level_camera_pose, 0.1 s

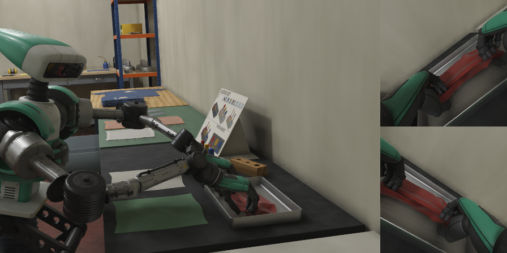R 131 504 1311, 22 96 15, 95 -25 19, 18, tips 15 31 124, 21 64 125, 4 65 126, -13 65 122, -28 67 109. L 97 504 1473, 18 98 -9, -98 17 -7, 23, tips 15 -28 124, 21 -66 125, 4 -66 126, -13 -67 122, -28 -69 110. Base. Camera 526, -1 19 98, 100 5 0
R533626578522596515595475519018t500500500i500500500m500500500r500500500l500500500 L524626618518598491402517493023t500500500i500500500m500500500r500500500l500500500 B500500500

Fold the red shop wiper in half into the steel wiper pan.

R533628578524596516595473518010t500503500i500496500m500493499r500494500l500495500 L525628618519598491402518493014t500497500i500506500m500506500r500506500l500506500
